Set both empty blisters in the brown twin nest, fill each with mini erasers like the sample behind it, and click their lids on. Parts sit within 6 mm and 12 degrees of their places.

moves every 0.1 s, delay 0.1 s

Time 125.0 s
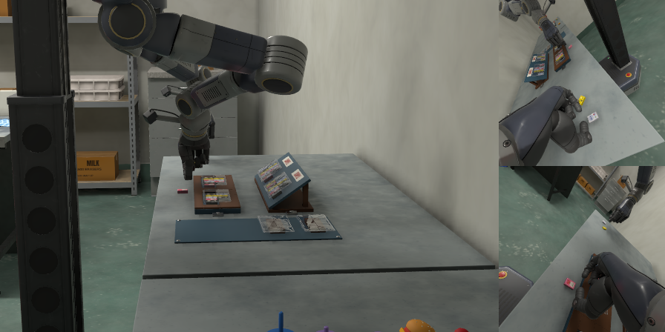C511 R460591687500600500486500599010t517529607i518565608m506543574r490540566l478539559e513517604 L457591795500600500488500599010t518471606i518435607m507457574r490460566l479461559e413507771

R498500499
R494506499500502500500
R489513499500503500500
R491515499
R496513499
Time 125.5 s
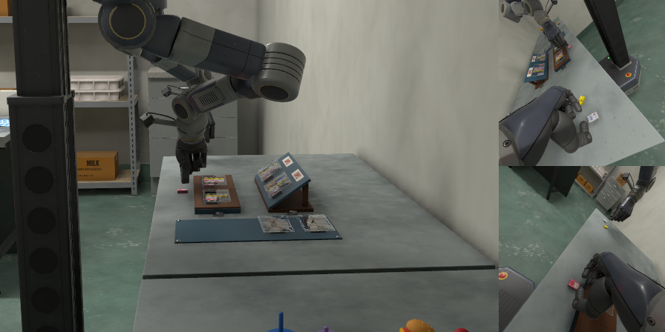C511 R458594687500600500488500599010t517529607i518565608m506543574r490540566l478539559e512522604 L457591795500600500488500599010t518471606i518435607m507457574r490460566l479461559e413507771

R499509499500501500500
R499505499t500504500i500496500
Rt500505500i500495500
Ri500495500
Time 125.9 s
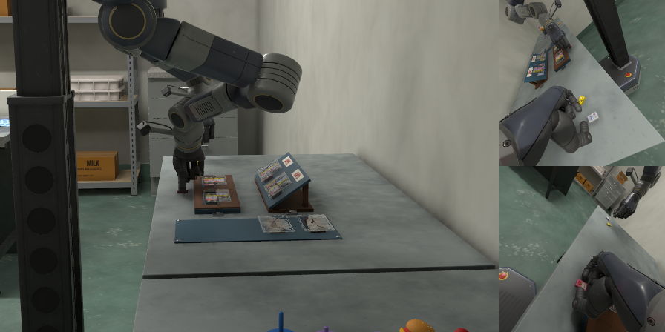C511 R457599687500600500489500599009t517530607i518564608m506543574r490540566l478539559e510526604 L457591795500600500488500599010t518471606i518435607m507457574r490460566l479461559e413507771

Ri501495500
hold
Rt500499499i500498499
Rt501502497i501497497m500500497r500500497l501500498
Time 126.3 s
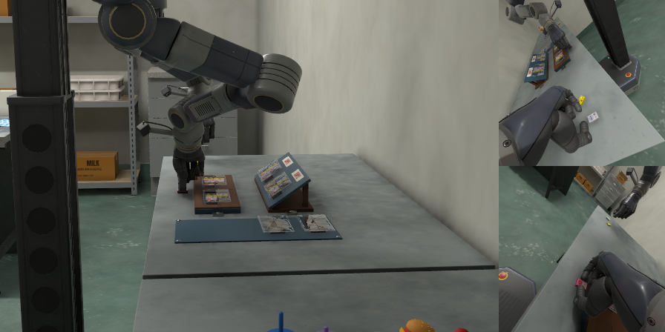C511 R457599687500600500489500599003t517533607i518560609m506543574r490540566l478539559e510526604 L457591795500600500488500599010t518471606i518435607m507457574r490460566l479461559e413507771

hold
R499499499t501504498i501496498m500500497l501500497
R499494499m500500497r500500497
R500488498m500500497l500500498
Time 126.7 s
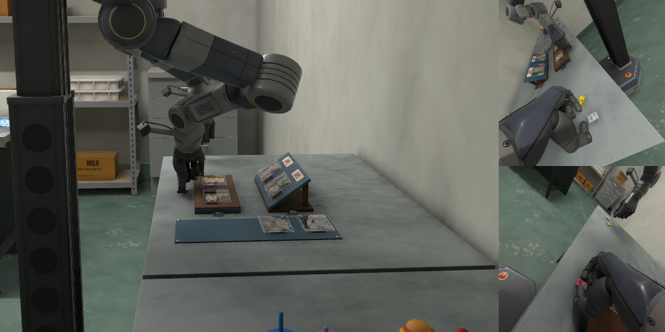C511 R457599687500600500489500599003t518533606i519560608m507543571r490540563l479539557e510526604 L457591795500600500488500599010t518471606i518435607m507457574r490460566l479461559e413507771

R503485494501500501500m500500497r500500497l500500498e506485496
R508484490501500503500e509480488
R513484483500500505500m500500497r500501497l500501498
R518485477500501507500
